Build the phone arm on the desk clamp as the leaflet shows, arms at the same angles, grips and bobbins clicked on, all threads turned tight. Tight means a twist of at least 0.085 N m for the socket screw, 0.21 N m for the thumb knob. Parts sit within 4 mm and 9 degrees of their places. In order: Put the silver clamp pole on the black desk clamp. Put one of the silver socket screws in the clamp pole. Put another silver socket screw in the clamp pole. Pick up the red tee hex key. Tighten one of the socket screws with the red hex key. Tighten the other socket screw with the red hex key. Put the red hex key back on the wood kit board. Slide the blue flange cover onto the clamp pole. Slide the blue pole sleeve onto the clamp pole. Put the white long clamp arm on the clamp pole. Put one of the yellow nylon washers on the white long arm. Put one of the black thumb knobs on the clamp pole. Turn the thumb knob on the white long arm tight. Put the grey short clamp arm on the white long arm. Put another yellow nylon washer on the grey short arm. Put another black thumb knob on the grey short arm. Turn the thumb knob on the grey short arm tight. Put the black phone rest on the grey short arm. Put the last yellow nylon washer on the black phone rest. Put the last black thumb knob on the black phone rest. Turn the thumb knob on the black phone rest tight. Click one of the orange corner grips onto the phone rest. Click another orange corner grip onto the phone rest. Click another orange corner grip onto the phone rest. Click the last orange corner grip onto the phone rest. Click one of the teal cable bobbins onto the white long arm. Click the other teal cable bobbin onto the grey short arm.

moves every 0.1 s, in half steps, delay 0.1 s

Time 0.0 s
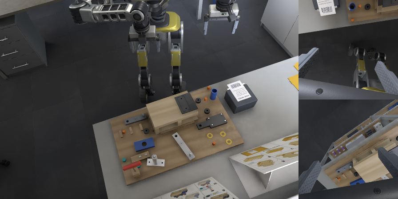C557 R471699438500600500600500493110e404656461 L555686445501600500400500506110e594630505

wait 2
L503500500500498500500
L508498500499496501500
L516498501499494501500
L520498502499494501500e508504515
L526498502497492503500e508504521
L530498503496488504500e511508524
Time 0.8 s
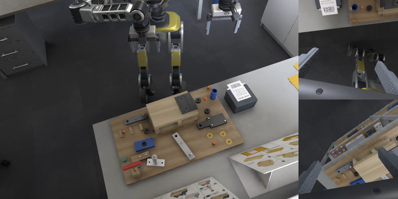C557 R471699438500600500600500493110e404656461 L558685445500600500400500503110e596631507

L534498505496486504500e515512525
L537500505497486506500e516516526
L538502506496486507500e516520529
L540506507497484509500e518524531
L541508509497484509500e518526531
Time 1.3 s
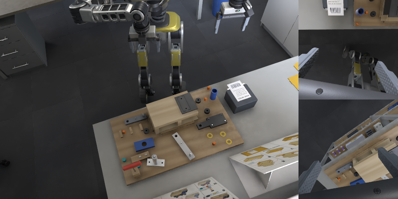C557 R471699438500600500600500493110e404656461 L567685446494600495401494490110e600635515

L541512509498484511500e519530529
L538516509496484513500e519534529
L536520509498484514500
L530524509499486513500
L524528506500488514500e517546516
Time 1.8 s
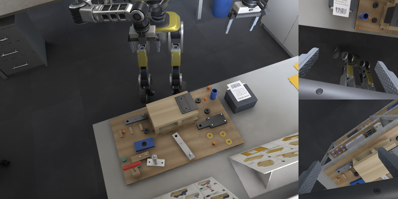C557 R471699438500600500600500493110e404656461 L578689449484598491405482476110e605645523

L518532504500488517500e517550511
L511536500500490517500e516550507
L504538496500494517500e514552500
L496540493502498516500e513554493
L488538489503500514500e511554486
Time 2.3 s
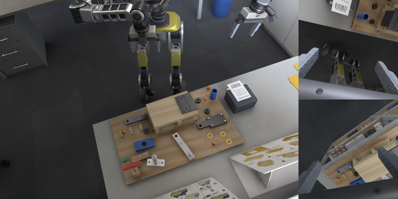C557 R471699439500600500600500493110e404656461 L582698449469595489411467467110e610658526

L481538485502502513500e508550477
L475536482503504511500e506544476
L470532480505506510500e505538466
L467528477503508508500e502530460
L464526474502510504500
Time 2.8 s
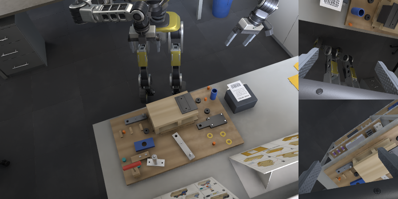C557 R471699438500600500600500493110e404656461 L577708445458590492415458468110e612671519

L463522476501512501500
L461516477503512500500e494518453
Re500496500 L463512476504512496500e492500454
Re501498501 L465508476501512493500e490488455
L470504474500514489500e486486451
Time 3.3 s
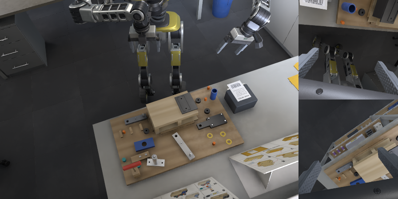C557 R471699438500600500600500493110e404655461 L567713439456590500413457475110e610676507

Re499500501 L472500474500514486500e486478451
L478496477501510484500e485472458
L487494482501508484500e485470464
L492492482498508484500e486470471
L497490483497506483500e487466476
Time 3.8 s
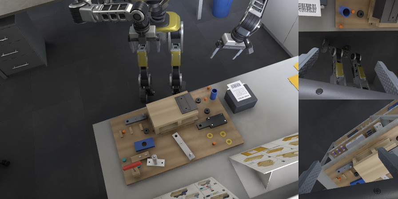C557 R471699438500600500600500493110e404655462 L561713433468595504406469485110e607670496

L502490486498504482500e487466479
L507486487498504482500e487468482
L510486487498502484500e487468485
L511484488498502484500e490468493
L512484490498500484500e490470493
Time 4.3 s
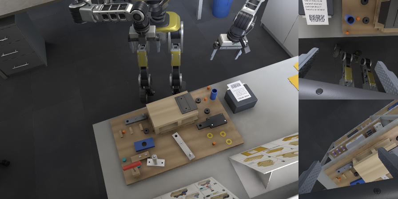C557 R471699438500600500600500493110e404655462 L562710429483599503402484489110e603661491

L514484491497500486500e490472496
L514486494498500487500e491476497
L514488494497498489500e493478499
L513490495498498490500e494480500
L508490497498500493500e496486502
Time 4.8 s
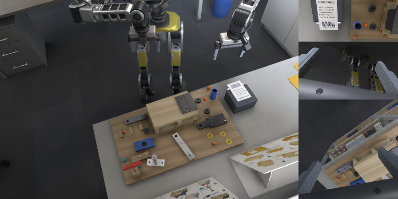C557 R471699438500600500600500493110e404655462 L565706426496600501401496489110e601654490

L507492498498500496500e496490502
L504496498
hold
hold
hold
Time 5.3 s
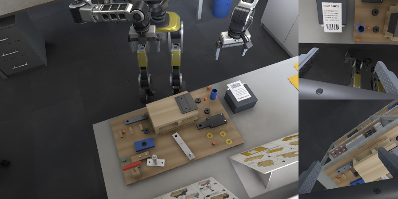C557 R471699438500600500600500493110e404655462 L567704426499600500401499489110e600651490

B500500492
B500500476
B500500458
R496500499 B500500447
R497500500 L497500497 B500500445
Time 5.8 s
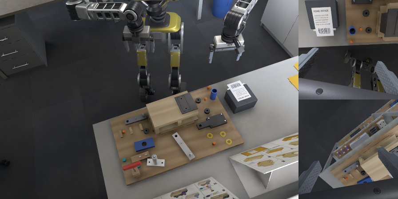C557 R463699440500600500599500485110e399655467 L557704419499600500400499498110e596651482

L499500499 B500500453
B500500468
L503500503 B501500487
R503500500 L504500501 B509500499
B522500502
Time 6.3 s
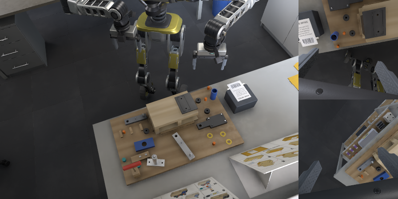C557 R450699443500600500596500473110e389656480 L541704410500600500401500510110e587651466

B537500501
B549500500
B556500500
B560500500
B559500500
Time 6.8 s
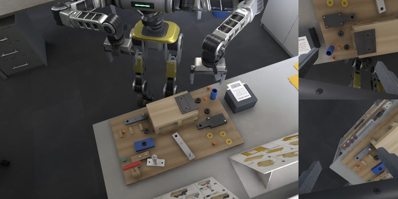C557 R444699420500600500596500473110e384655460 L535704388499600500400499510110e582651447

B555500500
B547500500
B535500500
L502498504499500499500 B521500500
B507500502
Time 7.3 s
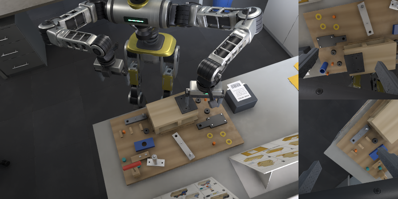C557 R437700395500600500596500473110e377655433 L529705363500600500400500510110e574651420

L502498504 B500500508
B498500519
B499500531
L501502499 B500500542
R503500500 L501500501 B501500552
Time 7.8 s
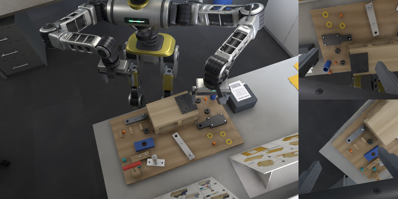C557 R444699393500600500598500480110e380655427 L537704367500600500400500503110e578651425

L503500503 B501500560
B501500567
B500500573
B500500577
L500498500500498500500 B500500578
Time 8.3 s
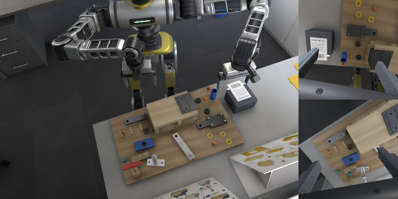C557 R469699390500600500600500504110e397655407 L566704388500600500402500478110e590652452

L500500500 B500500578
R501500499 L500500500 B500500575
B500500571
B500500566
B500500558
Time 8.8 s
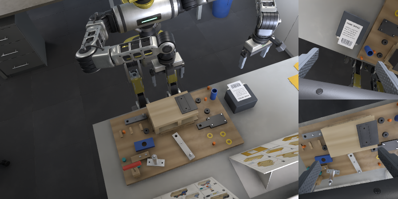C557 R498699394500600500595500532110e424655390 L591704419500600500413500451110e596652488

R497500500 B500500549
L499500499 B500500539
B500500528
L499500499 B500500516
R499500499 L498500496500502500500
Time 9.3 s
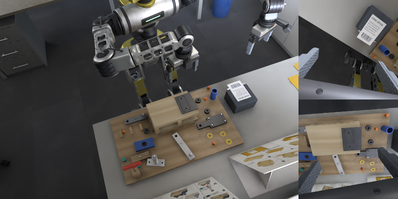C557 R511699399500600500589500546110e442655384 L600704438500600500421500439110e595652510

hold
hold
hold
hold
B500500503
B500500515
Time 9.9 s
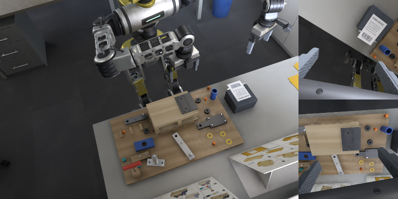C557 R512699399500600500589500546110e442656384 L600704438500600500421500439110e595652510

B500500533
L503500503 B500500548
R503500503 L502500504 B500500553
B500500548
B500500534
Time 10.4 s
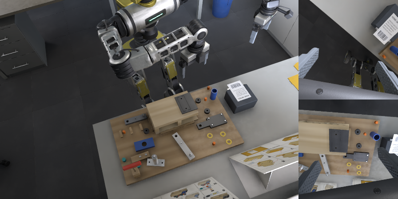C557 R525699407500600500581500559110e456656381 L607704458500600500431500428110e591652526

B500500515
R497500497 L498500496
hold
hold
hold
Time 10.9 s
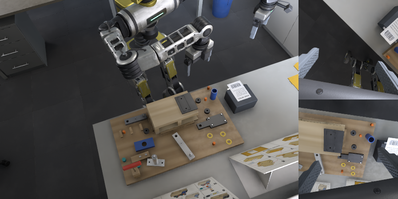C557 R528699409500600500578500562110e463656381 L608704464500600500434500425110e589652534

hold
hold
R493506487500508500460
R482514472500518500460
R469524451500530500460
R459530436500540500468
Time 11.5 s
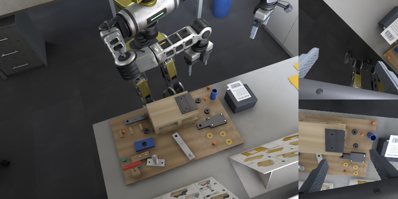C557 R527700407500600500581500559081e460656379 L608704464500600500434500425110e589652534

R453536425500546500500
R450538419500550500500
R448540418500552500500
R445542418500554500500
R447540417500552500500
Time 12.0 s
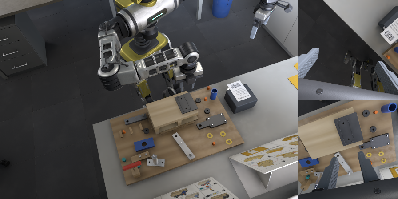C557 R514710386500600500598500517038e443662373 L608704464500600500434500425110e589652534

R447540417500552500500e443514496
R448540418499552501500
R448540418499552501500
R447540417500552500500
R448538415500554500500
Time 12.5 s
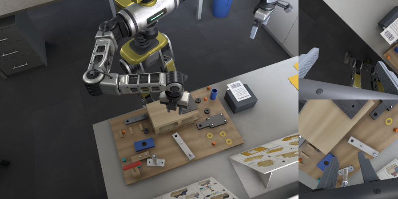C557 R499722364500600500595500468038e428668372 L608704464500600500434500425110e589651534

R447540417500554500500
R448540418500552500500
R448540418499552501500
R450540419499550501500
R453540428499546499500
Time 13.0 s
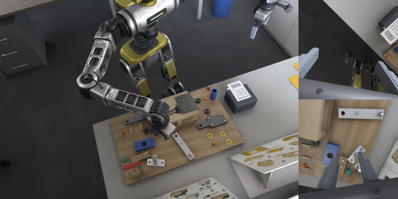C557 R485732341500600501568501426038e420673373 L608704464500600500434500425110e589651534

R460538440499538499500
R475532460497524500500
R488524478499514501500
R495512490
hold
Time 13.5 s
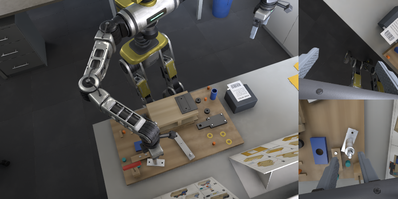C557 R476741328500600500544500410038e421677373 L608704464500600500434500425110e589651534

hold
hold
R500510500
R499524499
R499544499
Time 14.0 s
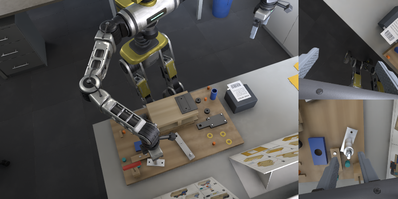C557 R476743327500600500542500409038e421677373 L608704464500600500434500425110e589651534

R501560499499502499500
R501568499e511520500
R500562500500500500500
R500546500
R500530500
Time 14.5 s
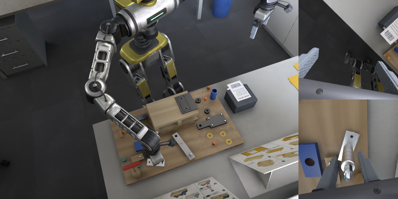C557 R475759327500600500542500409038e424683373 L608704464500600500434500425110e589651534

R500514500
hold
R500500500
R500500500500500500469
hold
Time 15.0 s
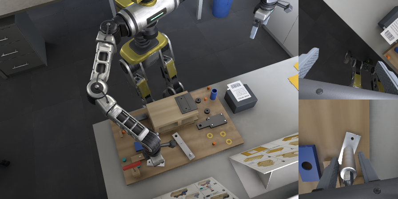C557 R476762327500600500542500409038e425685373 L608704464500600500434500425110e589651534

hold
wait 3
R500488500
R500474500
R500450500
R501430501
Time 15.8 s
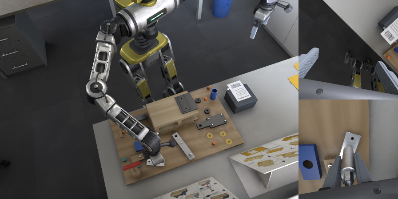C557 R475759327500600500542500409023e424684373 L608704464500600500434500425110e589651534

R507420510500492500500
R513426524500480500500
R524442545500462500500
R534462563500446500500
R543478577500434500500
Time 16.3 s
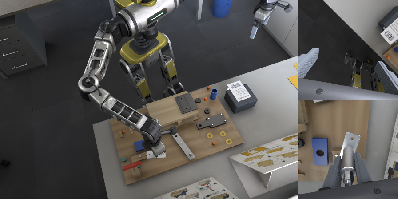C557 R479741332500600499555499417024e420676373 L608704464500600500434500425110e589651534

R549486585501428501500
R551490589501426501500e517490497 Le500502500
R552490590501424499500e523488497
R551490589501424499500
R549490591501424501500
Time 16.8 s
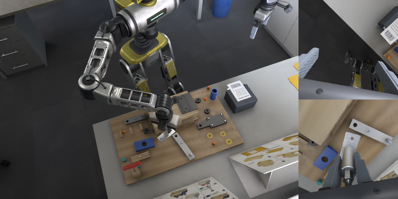C557 R492737355500600499595499469023e422674373 L608704464500600500434500425110e589652534

R551490589500424500500
R551490589500426500500
R551490589500426500500
R549492588501426501500
R543496577503436500500
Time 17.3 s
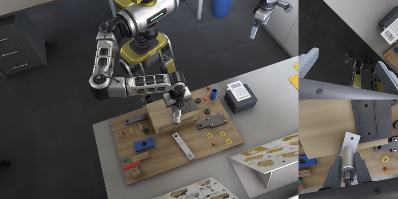C557 R505735379500600500592500539023e434673372 L608704464500600500434500425110e589652533

R534502563501448499500
R522508540500464500500
R513510524500480500500
R505508510
hold
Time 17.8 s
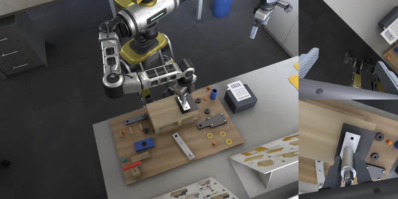C557 R514736393500600500567500574023e445674373 L608704464500600500434500425110e589652533

R500500500500500500500
R500498500
hold
R501500501496502504500
R502502504492504509500e526488505
R502502504489504509500
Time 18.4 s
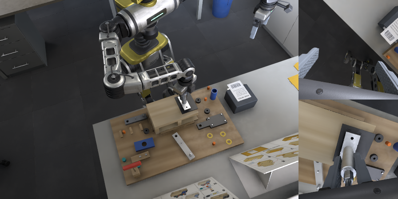C557 R514736394499600499567501574023e446674373 L608704464500600500434500425110e589652534

R502502504490502507500
R501504501
R500506500
R500506503
R502502504
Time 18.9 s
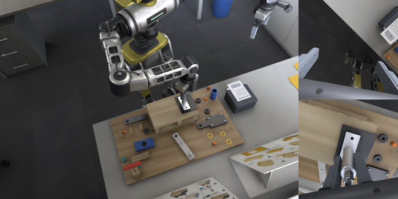C557 R514737395493600493568510573023e451673374 L608704464500600500434500425110e589651534

R500504503504500498500
R497506500507500493500
R496506499510500490500
R497506497510500490500
R499506499
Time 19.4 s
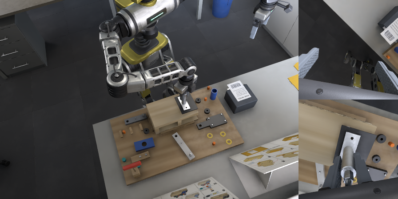C557 R514738395497600496568505573023e447674373 L608704464500600500434500425110e589651534

R499504499
R500504500
R500506500
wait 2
R500504500
R500502500
R500500500
hold
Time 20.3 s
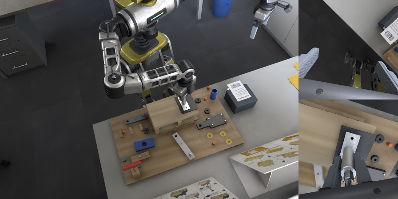C557 R513739394500600500568500573023e445675373 L608704464500600500434500425110e589651534

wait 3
R499500501
hold
hold
R499500499
R500500497
hold
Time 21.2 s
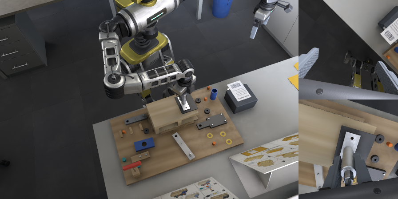C557 R513739394500600500568500573023e445674373 L608704464500600500434500425110e589651534

R503500500
hold
hold
R500502500
R500504500
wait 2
R500492500
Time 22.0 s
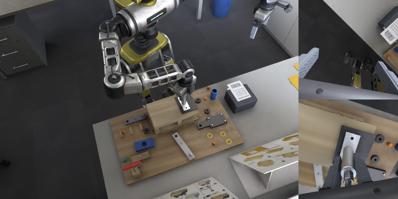C557 R513739394500600500568500573023e445675373 L608704464500600500434500425110e589651534

R499482501
R500484500
hold
R500498500
hold
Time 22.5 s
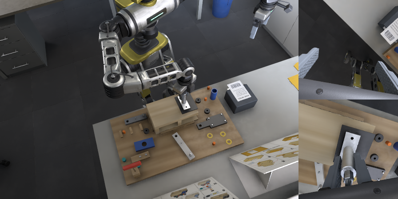C557 R513736394500600500568500573023e445674373 L608704464500600500434500425110e589651534

hold
R501500501496502504500
R504502501492502509500
R504504501492500509500
R503504503493500507500
R501504501
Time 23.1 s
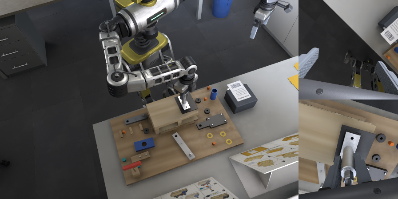C557 R514737395495600496569506572023e449673373 L608704464500600500434500425110e589651534

R501506501499500501500
hold
R502502504
R500502503504500496500
R497504500507500493500
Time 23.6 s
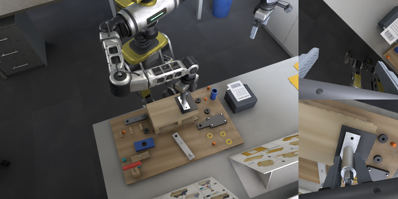C557 R514738395493600494569509572023e451673374 L608704464500600500434500425110e589651534

R496506499510502490500
R497506497508500491500
R499504499505500494500
R499504499
R500504500
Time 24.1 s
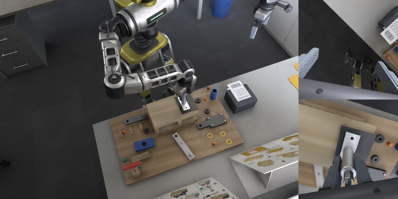C557 R513739394499600500569500572023e445675373 L608704464500600500434500425110e589651534

R500506500
hold
hold
R500504500
R500500500
hold
R501500499
R501500501
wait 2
R499500501
hold
R497500500
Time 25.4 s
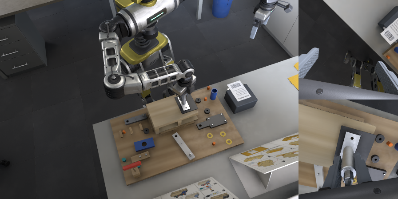C557 R513739394500600500569500572023e445675373 L608704464500600500434500425110e589651534

R499500499
R500500497500500500500
hold
R501500499
R503500500
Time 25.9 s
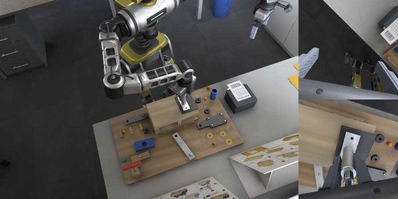C557 R513739394500600501569499572023e445675373 L608704464500600500434500425110e589651534

hold
R501502501
R500504500
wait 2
R499492501
R499482501
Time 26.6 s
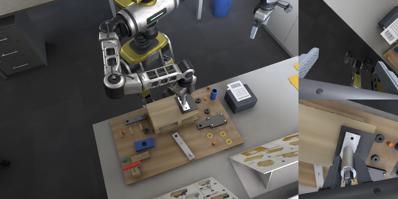C557 R513739394500600501569500572023e445675373 L608704464500600500434500425110e589651534

R500482500
hold
hold
hold
R501502501496500504500
R504504501492500509500
